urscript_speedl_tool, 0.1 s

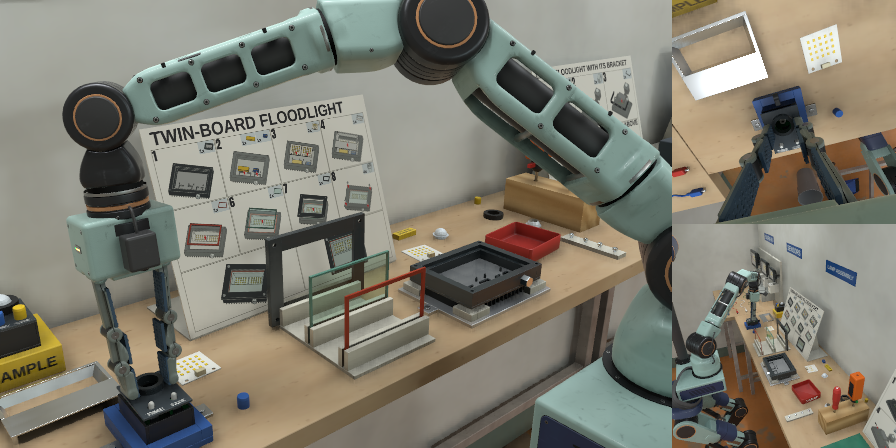R -210 406 624, 8 99 -10, 79 0 62, 32. Base. Camera 483, 0 35 94, 100 0 0

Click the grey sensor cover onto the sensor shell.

speedl(in_tool([0.004, 0.000, 0.021, 0.00, 0.00, 0.00]), a=5)
rq_move(254)
set_base([0.000, 0.000, 0.00])
